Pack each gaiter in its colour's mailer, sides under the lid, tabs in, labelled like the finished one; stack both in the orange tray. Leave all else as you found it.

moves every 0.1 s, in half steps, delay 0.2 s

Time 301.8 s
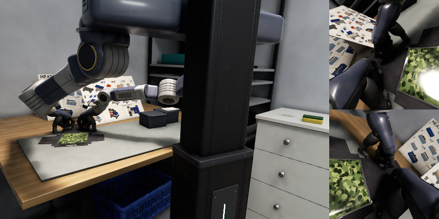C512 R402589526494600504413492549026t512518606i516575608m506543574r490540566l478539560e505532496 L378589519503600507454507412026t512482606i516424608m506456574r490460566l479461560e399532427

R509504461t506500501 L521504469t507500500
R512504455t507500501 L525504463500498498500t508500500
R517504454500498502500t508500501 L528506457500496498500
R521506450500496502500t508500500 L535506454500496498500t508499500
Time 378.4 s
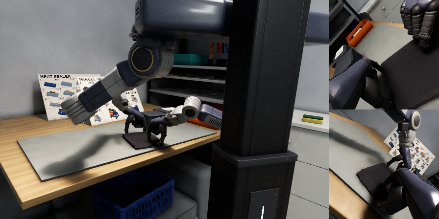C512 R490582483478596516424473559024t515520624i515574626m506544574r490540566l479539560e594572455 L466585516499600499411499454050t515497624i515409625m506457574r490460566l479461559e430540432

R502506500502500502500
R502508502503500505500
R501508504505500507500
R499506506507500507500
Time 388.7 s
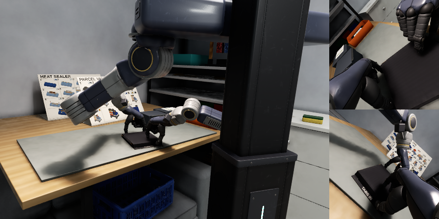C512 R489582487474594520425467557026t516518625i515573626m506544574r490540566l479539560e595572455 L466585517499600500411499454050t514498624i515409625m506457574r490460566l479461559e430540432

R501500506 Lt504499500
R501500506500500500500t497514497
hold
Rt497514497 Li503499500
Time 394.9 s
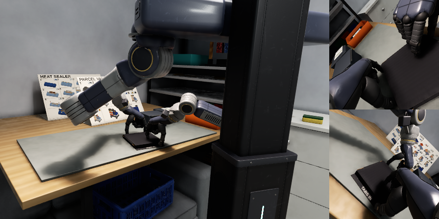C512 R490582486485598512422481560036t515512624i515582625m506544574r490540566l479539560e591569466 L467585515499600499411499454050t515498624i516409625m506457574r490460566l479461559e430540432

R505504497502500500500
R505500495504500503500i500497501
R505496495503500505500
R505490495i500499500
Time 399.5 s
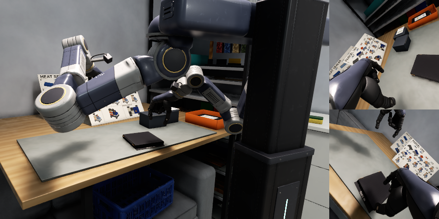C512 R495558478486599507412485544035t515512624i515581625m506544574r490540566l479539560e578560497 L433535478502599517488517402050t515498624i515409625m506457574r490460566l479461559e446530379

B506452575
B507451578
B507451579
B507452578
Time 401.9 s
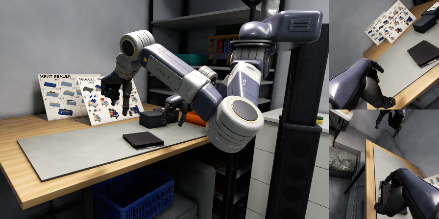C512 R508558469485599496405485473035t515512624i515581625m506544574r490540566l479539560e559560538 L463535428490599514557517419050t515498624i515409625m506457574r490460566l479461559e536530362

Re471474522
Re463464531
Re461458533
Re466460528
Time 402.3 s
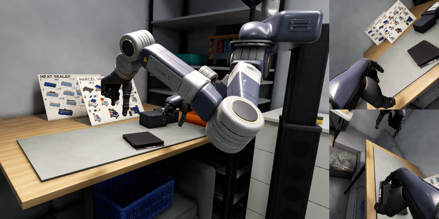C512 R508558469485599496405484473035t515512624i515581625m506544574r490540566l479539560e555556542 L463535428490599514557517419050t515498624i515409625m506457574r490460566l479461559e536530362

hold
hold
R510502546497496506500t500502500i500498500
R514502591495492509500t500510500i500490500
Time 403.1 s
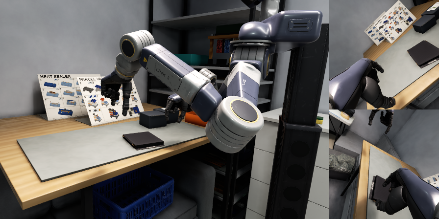C512 R511558490478597490408476468021t515522624i515571625m506544574r490540566l479539560e578563557 L463535429490599514557517419050t515498624i515409625m506457574r490460566l479461559e536530362

R511506584497494510500t500502500l500501500e604538424
R510506586497494510500t500502500i500497500l501500500e574528405
R512504587497494510500t501516496i502483495m500500498r499501498l500500498e540518399
R516504591497492510500t500503500i500496499m501500500r499500500l500499500e515508423
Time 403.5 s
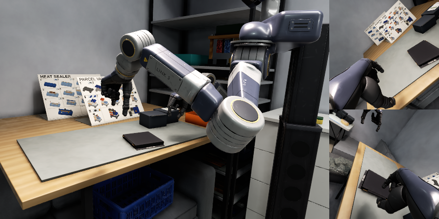C512 R512557507471594485412467465016t515525624i516568625m506543574r491540566l479540559e603572539 L463535428490599514557517419050t515498624i515409625m506457574r490460566l479461559e536530362

R517508599496490512500t500496501i499506501e510500483
R518510605496490512500m500500502e519494541
R519508608494492511500e526488572
R518504605494492511500e527482581
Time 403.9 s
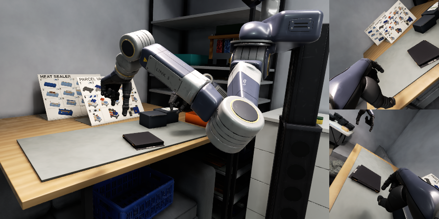C512 R514557528464591479418459460013t515527624i515566625m507543574r490540566l479539559e607573531 L463535428490599514557517419050t515498624i515409625m506457574r490460566l479461559e536530362

R516502605494490511500
R516502603492490513500
R514504603492492513500
R514504603494492511500
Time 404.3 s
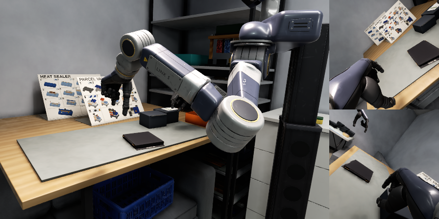C512 R517558552458586472425449457016t515525624i515568625m506543575r490540566l479539559e611569547 L463535428490599514557517419050t515498624i515409625m506457574r490460566l479461559e536530362

R514502603494490511500e506464575
R514502605494490513500e502460573
R514504605494492513500e492458570
R514504603494492511500e485456567
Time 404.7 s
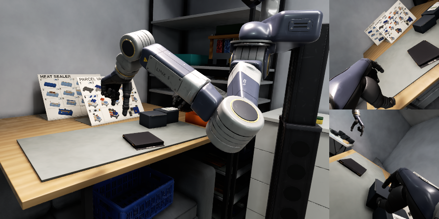C512 R519557575452580464433441455016t515525624i515568625m506543575r490540566l479539559e612562562 L463535428490599514557517419050t515498624i515409625m506457574r490460566l479461559e536530362

R514504603492492511500e482446572
R514504603492492511500e474440573
R514504601494492511500e460436569
R510504576497494510500e461448551
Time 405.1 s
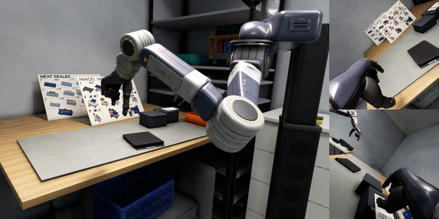C512 R521557597448573457442432454016t515525624i515568625m506543575r490540566l479539559e608550577 L463535428490599514557517419050t515498624i515409625m506457574r490460566l479461559e536530362

R505502535
hold
hold
hold
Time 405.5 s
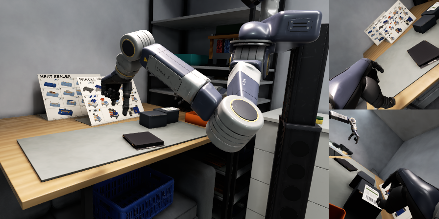C512 R522557608446570454447429454016t515525624i515568625m506543575r490540566l479539559e603544583 L463535429490599514557517419050t515498624i515409625m506457574r490460566l479461559e536530362

hold
hold
R500504498
hold
hold
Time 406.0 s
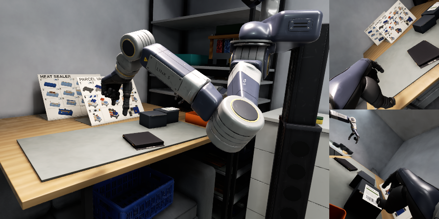C512 R522557607446571454446429454016t515525624i515568625m506543575r490540566l479539559e603544583 L463535428490599514557517419050t515498624i515409625m506457574r490460566l479461559e536530362

hold
R500520498
R496538497
R495544495
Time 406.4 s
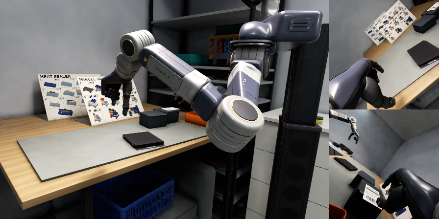C512 R522559607446571454446429454016t515525624i515568625m506543575r490540566l479539559e603544583 L463535428490599514557517419050t515498624i515409625m506457574r490460566l479461559e536530362

R495540495
R491528493
R488514488
R484506484
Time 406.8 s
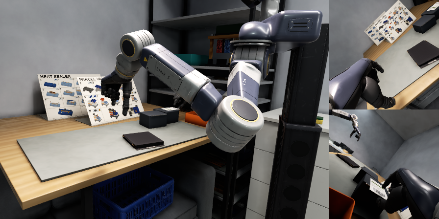C512 R520567606446571454446429454016t515525624i515568625m506543575r490540566l479539559e600546582 L463535428490599514557517419050t515498624i515409625m506457574r490460566l479461559e536530362

R484502484t500503500i500497500
Rt500504500m500500499
Rt500503500
R504502503t500504500i500496500
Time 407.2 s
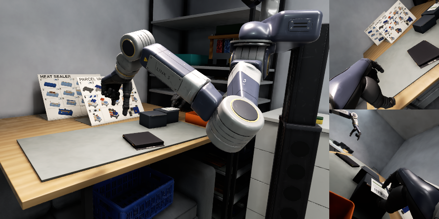C512 R517568603446571454446429454013t515527624i515566625m506543574r490540566l479539559e600548580 L463535428490599514557517419050t515498624i515409625m506457574r490460566l479461559e536530362

R506500503i500496499
R506500503t500501500i500498500m500500501
Rt499503500i500496500
R504502501t500503500i500498500
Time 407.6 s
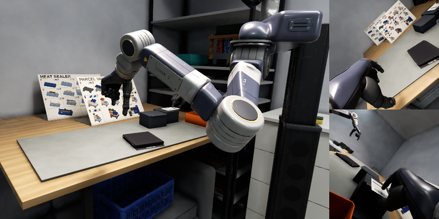C512 R518568604446571454446429454007t516530624i516562625m506543574r490540566l479539559e600547581 L463535428490599514557517419050t515498624i515409625m506457574r490460566l479461559e536530362

R504500501500498500500t500504500i500496500
R504500503t500504500i500496500
Rt500501500i500499500
R504502501t500505499i501495499m500500498r500500499l500501499
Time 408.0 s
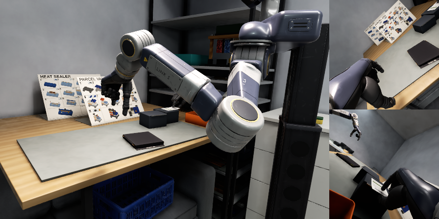C512 R518568604447571454447429454002t515534624i516559625m506543574r490540566l479539559e599547581 L463535428490599514557517419050t515498624i515409625m506457574r490460566l479461559e536530362

Rt500504500i501496500m500500499r500500501l500501500
Ri500497501m500501500
Rt500503501i500502501m500500501r500500501
Rt500504500
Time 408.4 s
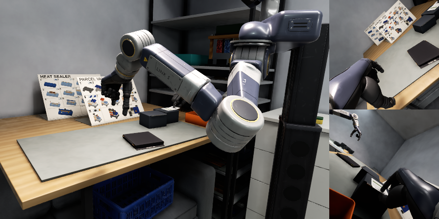C512 R518568605446571454447429454000t515537624i516556626m506544574r490540566l478540559e599547581 L463535428490599514557517419050t515498624i515409625m506457574r490460566l479461559e536530362

hold
Rt501503498i501492498r500500499
Rt501506497i502487496m500500497r500500497l501500498
Rt501509497i502484495
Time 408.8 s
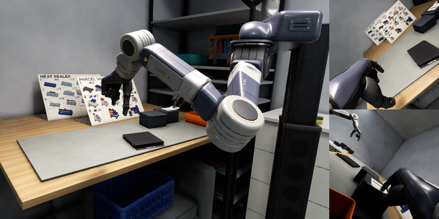C512 R519568605446571454447429454000t515540624i516557626m506544574r490540566l478540559e599547581 L463535429490599514557517419050t515498624i515409625m506457574r490460566l479461559e536530362

Rt501510497i502487495m500500497r500500497l501500497
Rm500500497r500500497
Rm500500497r500500497l501500498
Rt501508497m500500497r500500497l500500498
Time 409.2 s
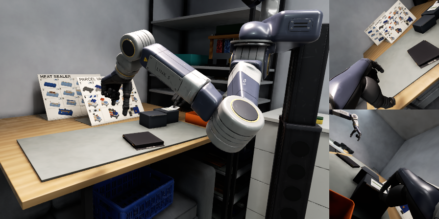C512 R518567604446570453447429454000t515541624i517554626m506544571r490540563l479540556e599547581 L463535428490599514557517419050t515498624i515409625m506457574r490460566l479461559e536530362

Rm500500497r500500497l500500498
Rm500500497l500500498
Rm500500497r500501497l500501498
hold
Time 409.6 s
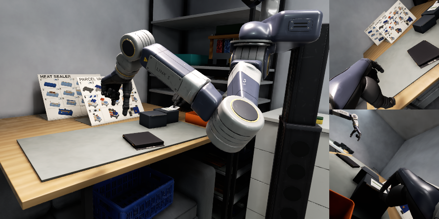C512 R518567604446570453447429454000t515541623i517554625m506544567r490539559l479540554e599547581 L463535428490599514557517419050t515498624i515409625m506457574r490460566l479461559e536530362

R500500498m500500497l500501498
R500496498
R500494498m500501498r500501499l500501499
R500492498l500501499
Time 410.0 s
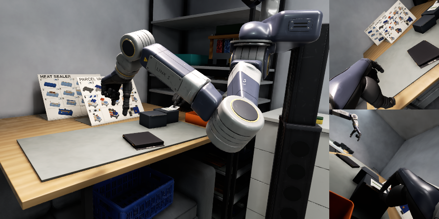C512 R518567604447571453447429454000t516541623i517554625m506544563r490540557l478541552e599547581 L463535428490599514557517419050t515498624i515409625m506457574r490460566l479461559e536530362

R500488498r500502499e507494505
R500486498
R501484496
R499484496
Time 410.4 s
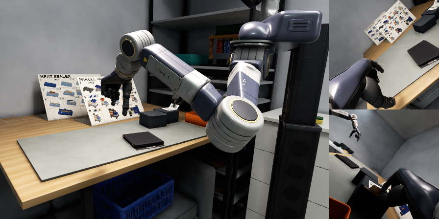C512 R517564604447571454447429454000t516542623i517553625m506545563r490542556l478542551e601546582 L463535428490599514557517419050t515498624i515409625m506457574r490460566l479461559e536530362

R497482495
R495478493
R493472493
R493464491
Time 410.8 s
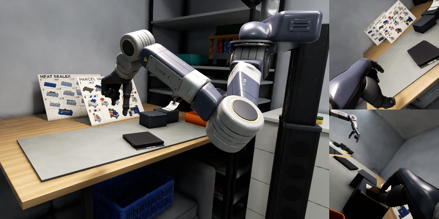C512 R516560603447571454447429454000t516542623i517553625m506545563r490542556l478542551e601546582 L463535428490599514557517419050t515498624i515409625m506457574r490460566l479461559e536530362

R493456491
R497452494
R499446496e506482513
R502446498e506478515
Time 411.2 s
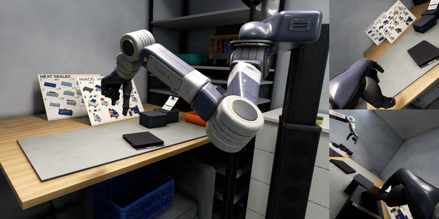C512 R515550601447571454447429453000t516542623i517553625m506545563r490542556l478542551e601545582 L463535428490599514557517419050t515498624i515409625m506457574r490460566l479461559e536530362

R502466500
hold
hold
hold
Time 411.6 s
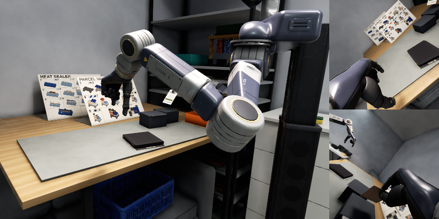C512 R515543601447571454447429454000t516542623i517553625m506545563r490542556l478542551e602542584 L463535428490599514557517419050t515498624i515409625m506457574r490460566l479461559e536530362

R472500472500510500500t501505498i501492497r499501500
R439500443500520500500t501504499i501493498
R429502432500522502500t501503499e500540468
R427500431500524502500i500494498m500500501
